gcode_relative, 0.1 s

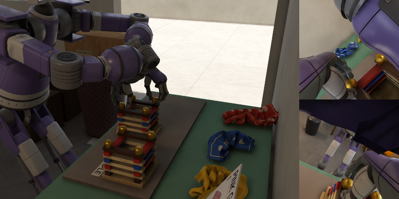R 418 -25 144, 0 0 -100, -99 17 0, 33, tips 15 23 125, 24 70 126, 6 71 125, -10 41 66. L 514 77 143, 0 -1 -100, -98 17 -1, 24, tips 15 -28 124, 24 -67 125, 7 -67 125, -10 -42 57. Base. Camera 922 -1007 634, -34 85 -39, 93 37 1

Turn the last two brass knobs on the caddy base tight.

T1 G91 G1 X-0.4 Y0.3 Z-1.5 A0.0 B0.0 C0.0 S20.4
T1 M100 (thumb) 0.0 6.1 0.0
T1 M100 (index) 0.0 -5.5 0.0
T1 M100 (middle) 0.0 -5.0 0.5
T2 G91 G1 X0.3 Y0.4 Z-1.0 A0.3 B0.0 C0.0 S15.8
T2 M100 (thumb) -0.1 -2.0 0.0
T2 M100 (index) 0.0 2.5 0.0
T2 M100 (middle) -0.5 2.5 0.0
T2 M100 (ring) 0.0 1.0 4.5
